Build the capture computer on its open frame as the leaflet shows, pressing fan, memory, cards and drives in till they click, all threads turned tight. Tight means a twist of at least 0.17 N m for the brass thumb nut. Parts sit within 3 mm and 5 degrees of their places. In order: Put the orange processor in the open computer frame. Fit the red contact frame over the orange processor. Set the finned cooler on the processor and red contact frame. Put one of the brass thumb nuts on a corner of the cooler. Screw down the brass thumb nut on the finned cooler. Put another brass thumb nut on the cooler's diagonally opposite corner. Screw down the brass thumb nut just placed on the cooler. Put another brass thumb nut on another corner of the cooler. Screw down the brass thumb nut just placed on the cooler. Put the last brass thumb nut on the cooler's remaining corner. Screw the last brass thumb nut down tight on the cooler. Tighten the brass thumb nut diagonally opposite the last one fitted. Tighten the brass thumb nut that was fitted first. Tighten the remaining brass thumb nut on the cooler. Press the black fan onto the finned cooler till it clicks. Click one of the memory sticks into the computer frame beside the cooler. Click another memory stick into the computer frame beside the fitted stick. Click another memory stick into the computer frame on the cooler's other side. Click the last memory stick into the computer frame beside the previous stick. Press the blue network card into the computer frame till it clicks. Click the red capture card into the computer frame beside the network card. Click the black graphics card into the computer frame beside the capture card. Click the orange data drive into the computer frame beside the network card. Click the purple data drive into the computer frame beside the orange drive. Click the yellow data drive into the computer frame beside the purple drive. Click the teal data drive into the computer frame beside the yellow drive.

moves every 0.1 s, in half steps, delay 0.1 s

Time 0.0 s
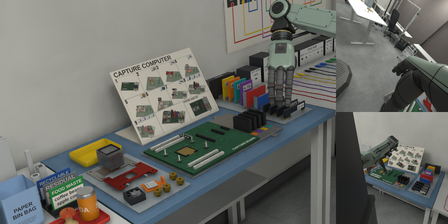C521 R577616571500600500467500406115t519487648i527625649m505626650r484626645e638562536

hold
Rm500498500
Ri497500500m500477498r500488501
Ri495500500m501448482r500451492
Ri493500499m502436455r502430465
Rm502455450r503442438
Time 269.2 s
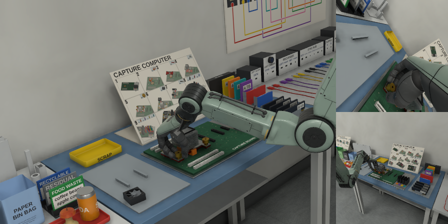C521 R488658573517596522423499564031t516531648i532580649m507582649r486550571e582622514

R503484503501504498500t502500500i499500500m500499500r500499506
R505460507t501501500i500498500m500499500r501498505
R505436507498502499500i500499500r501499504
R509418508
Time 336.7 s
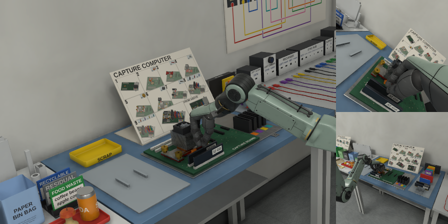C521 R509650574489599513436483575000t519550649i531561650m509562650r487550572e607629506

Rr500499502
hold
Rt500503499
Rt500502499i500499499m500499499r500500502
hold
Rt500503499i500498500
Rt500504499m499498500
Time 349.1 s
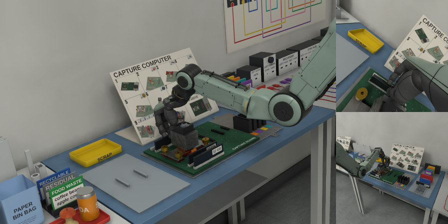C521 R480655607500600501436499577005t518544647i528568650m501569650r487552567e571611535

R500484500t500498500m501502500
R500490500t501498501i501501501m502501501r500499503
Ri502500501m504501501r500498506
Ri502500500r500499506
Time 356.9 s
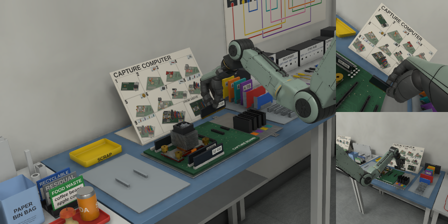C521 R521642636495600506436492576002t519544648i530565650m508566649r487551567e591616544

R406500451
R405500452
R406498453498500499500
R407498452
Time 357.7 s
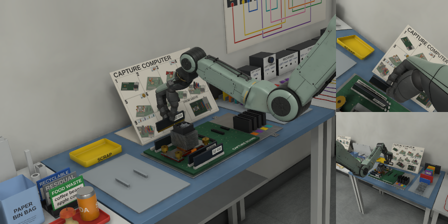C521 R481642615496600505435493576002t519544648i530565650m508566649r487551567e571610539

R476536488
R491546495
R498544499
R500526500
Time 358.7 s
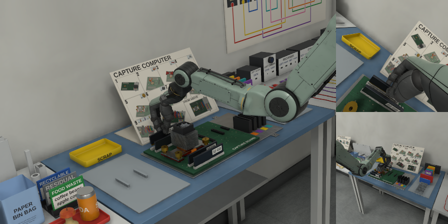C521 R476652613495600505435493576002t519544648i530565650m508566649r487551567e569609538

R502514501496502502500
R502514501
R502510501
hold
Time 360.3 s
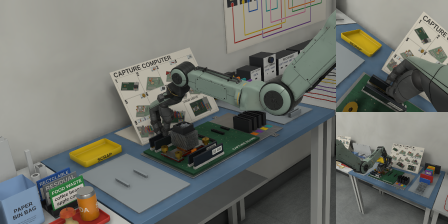C521 R476656613499600497437501577000t521546648i533565650m508565649r487551567e566605541

R504550493
hold
R502542494
R505542497
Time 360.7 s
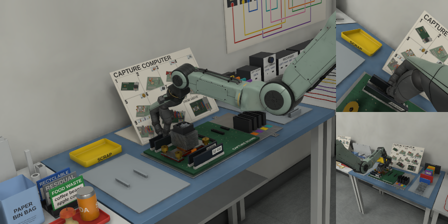C521 R475657613498600497437501577000t519546647i526565650m511566649r487551567e565605541

R505542497
R505538497
R505520497
R504502495t504530487i501482492m496486493
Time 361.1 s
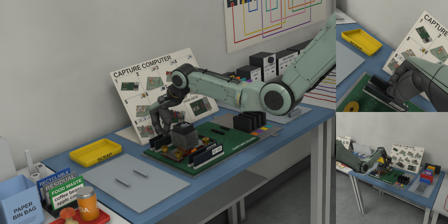C521 R475657613499600497437501577000t519546647i525565650m511566649r487551567e565605541

R503498497t501510497i501494498m498495498
R504496498t500499500i499500500m501500500
R504494498i499500500
R501492498t500500499i499500499m501500499
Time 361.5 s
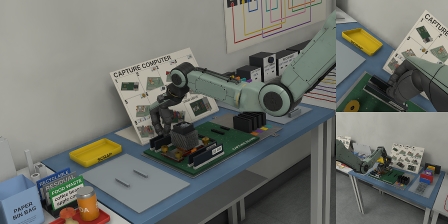C521 R476656613500600496437503577004t519544648i526567650m510567650r487551567e566606541

R500488500t500500499i499501499m500500499
R500486500t500500499m500501499
R500484500t500498499i499503500m501502499
R500484500t500498500m501502500
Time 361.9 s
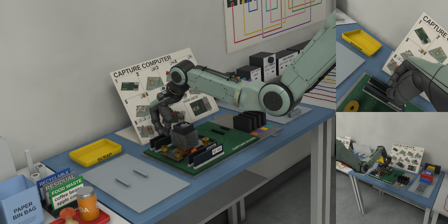C521 R476654613500600496437503577005t519543647i525567649m510569649r487551567e566606541

R500490500t500498501i501504501m500503501r500498505
Ri503504501m499502501r500497507
Rt501500501r500498509
Rt501500501i503502500m499500500r500499507
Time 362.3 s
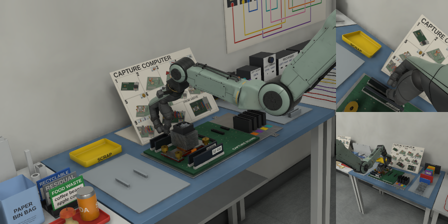C521 R476652613500600496437503577011t519541648i528570650m510572650r487549573e565605541

R502498501t501497501i502503500m499502500r500500505
R509486505t500495501i502505500m499505500
R519474511502500501500t500495500
R541478526503500503500r500500501
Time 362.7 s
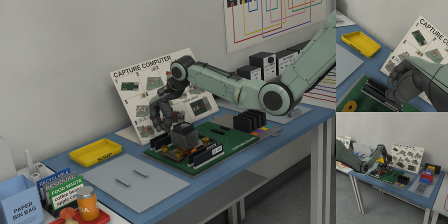C521 R477650613500600497437503577018t519538649i530575650m509575650r487548579e566605541

R563490540503500505500
R578494550503498505500
R587494554503498505500
R591494557505500507500
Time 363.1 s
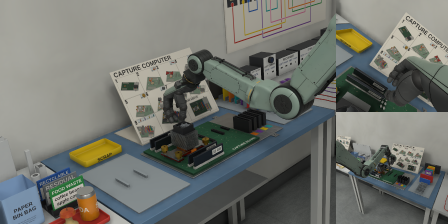C521 R491647623496600500436498577022t519535648i531576650m509577650r487548580e574610543

R592496558505500507500
R591496557505500507500
R591494557505500507500
R591496557505500507500
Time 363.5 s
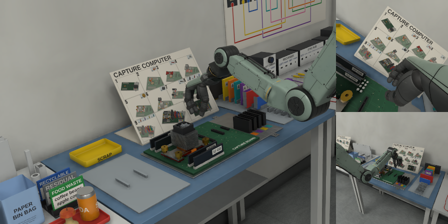C521 R511646636490599503436491576022t519535648i531576650m509577650r487548580e585613545

R591494557505500507500
R591494557505500507500
R591494557505500507500
R591496557505500507500
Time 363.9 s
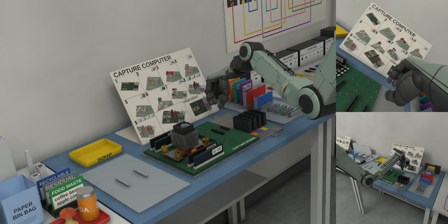C521 R531645648485599507437485576022t519535648i531576650m509577650r487548580e595615548

R591496557505500507500
R591494557505500507500
R591494557505500507500
R591494557505500507500
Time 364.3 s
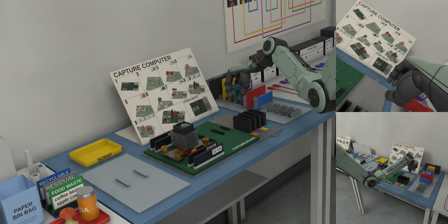C521 R551643661479597510437479575022t519535648i531576650m509577650r487548580e604613553

R591494557505500507500
R591494557505502507500
R589496556505502507500
R578496550505500507500
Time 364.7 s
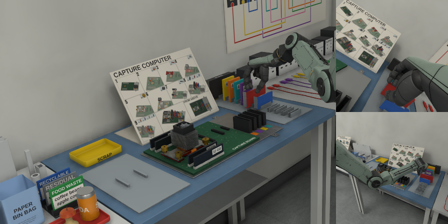C521 R571642674474596514439473574022t519535648i531576650m509577650r487548580e612609561

R563496540503500505500
R539506525503500503500
R518518513
R506530505
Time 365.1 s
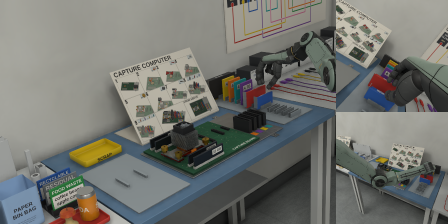C521 R583643682470594516440469573022t519535648i531576650m509577650r487548580e619604568

R502532501
R500522497
hold
hold
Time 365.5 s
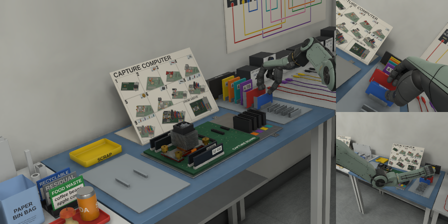C521 R584648682471594516440469573022t519535648i531576650m509577650r487548580e619604568

hold
R497516503
R496532505
R496536505502498501500
R499528502
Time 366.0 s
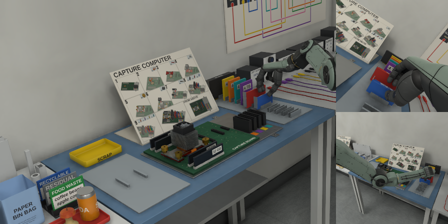C521 R583652682471594516440469573022t519535648i531576650m509577650r487548580e619603569

R500514500
R500504500
hold
Rt500502500i500498500m500498500
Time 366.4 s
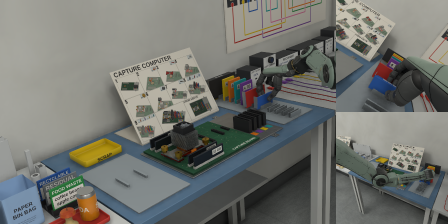C521 R583656683470594517439468572022t519535648i531576650m509577650r487548580e619602569

Rt500505500i500494500m500495500
Rm500495500
Rt500504500i500494500m500495500
Rt500499500i500499499m500495500
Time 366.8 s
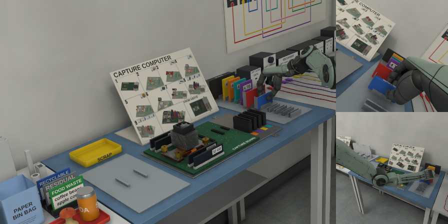C521 R583655683470594517439468572015t519538649i531572651m509572650r487548580e619602569

Rt500503499i499497499m499499499
Rt501510497i499495498m499497498r500500498
Rt502516495i499492498m499496497r500500496
Rt502517495m500494497
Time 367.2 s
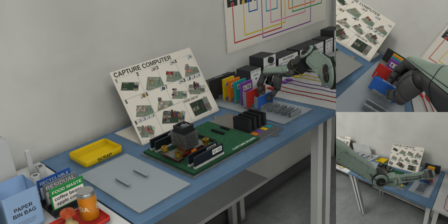C521 R583656683470594517439468572013t519539648i531571650m508571650r487548579e619602569

Rt502515496r500500496
Ri498492497r500500497
Rt501515496r500500497
Rr500501497
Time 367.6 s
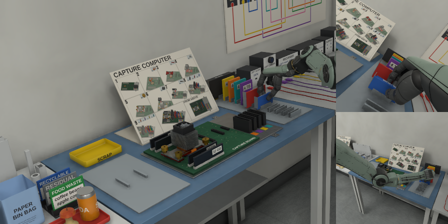C521 R583656683470594517439468573012t519539648i531570650m508571649r487548574e619602569

R500496500498500499500
R497482500495502496500r500501497
R496468499492504494500
R488468490492508494500r500501497
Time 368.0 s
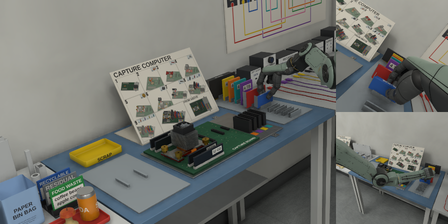C521 R583653683472595514439471574012t519540649i530570650m508570649r487550570e619602569

R478478479495516496500
R470486467498526499500
R462486461498532499500i499493498r500501499
R459486458500536500500
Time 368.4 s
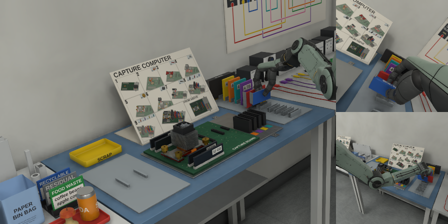C521 R578649677477596515451475583012t519539649i530570650m508570649r487551568e615608562

R458486457500536500500
R459488456500536500500
R458488457500536500500
R458488457500536500500
